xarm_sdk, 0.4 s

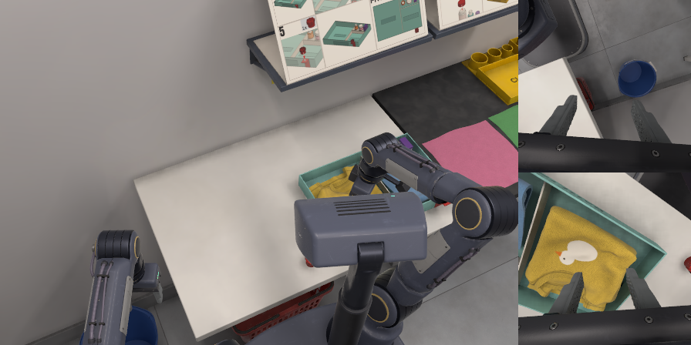R 343 -294 113, 11 5 -99, -57 82 -2, 55. L 292 318 172, 0 0 -100, 43 90 0, 70. Base. Camera -293 269 1274, 57 -24 -79, -42 -91 -2
right.set_servo_cartesian([343.1, -293.8, 112.6, -178.7, 6.7, -144.9])
right.set_gripper_position(426)
left.set_servo_cartesian([292.2, 318.3, 172.5, 180.0, 0.2, 154.7])
left.set_gripper_position(542)
base.move(0.0, 0.0, 0.0)

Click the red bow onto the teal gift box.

right.set_servo_cartesian([313.0, -219.8, 108.6, -179.4, 3.7, -137.0])
left.set_servo_cartesian([292.3, 318.4, 172.5, 180.0, 0.2, 154.7])
base.move(0.0, 0.2, 0.0)
